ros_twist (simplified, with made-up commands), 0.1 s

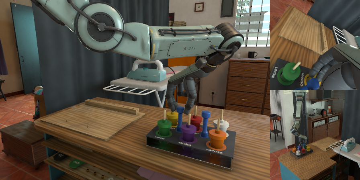R 664 4 135, 2 2 -100, -23 97 2, 29, tips 20 32 149, 31 79 150, 9 80 150, -14 49 79. Base. Camera 251 -484 349, 42 87 -23, 90 -44 -1

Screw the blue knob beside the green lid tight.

twist: {linear: {x: 0.000, y: 0.002, z: -0.005}, angular: {x: 0.02, y: -0.04, z: 0.71}}
gripper: {position: 0.028}
thumb: {thumb_x: 0.000, thumb_y: 0.000, thumb_z: 0.000}
index: {index_x: 0.000, index_y: 0.000, index_z: 0.000}
middle: {middle_x: 0.000, middle_y: 0.000, middle_z: 0.000}
ring: {ring_x: 0.000, ring_y: 0.000, ring_z: 0.000}
cmd_vel: {linear: {x: 0.000, y: 0.000}, angular: {z: 0.00}}
